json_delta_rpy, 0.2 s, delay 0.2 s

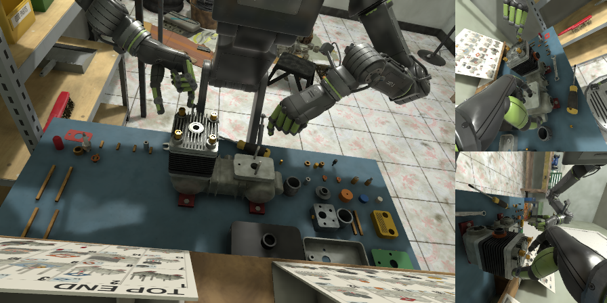R 391 -184 236, 70 37 -61, -43 90 5, 36, tips 30 3 125, 15 65 126, 7 44 74, -10 40 66, -21 39 60. L 370 72 182, 0 0 -100, -31 95 0, 39, tips 15 -10 124, 15 -84 125, 7 -43 74, -10 -40 66, -21 -39 60. Base. Camera 892 -153 662, -66 13 -74, -1 98 18

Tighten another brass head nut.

{"right": {"position": {"x": 0.0, "y": 1.0, "z": 1.2}, "rotation": {"roll": 0.9, "pitch": -0.6, "yaw": 12.6}, "grip": 0.11, "thumb": {"thumb_x": -4.1, "thumb_y": 4.4, "thumb_z": -0.4}}, "left": {"position": {"x": -0.5, "y": 1.1, "z": 0.1}}, "base": {"forward": -0.1, "left": 0.3, "turn_left": 0.0}}
